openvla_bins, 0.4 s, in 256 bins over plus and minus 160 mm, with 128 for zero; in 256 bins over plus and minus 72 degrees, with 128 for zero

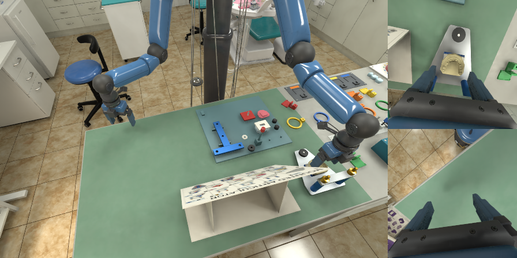R -339 -35 904, 4 62 79, 99 9 -13, 94. L 500 129 728, 4 62 78, 97 -23 13, 76. Base. Camera 761, -4 -62 -79

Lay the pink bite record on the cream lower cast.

128 128 128 128 128 128 255 104 86 161 128 126 126 117 128 128 128
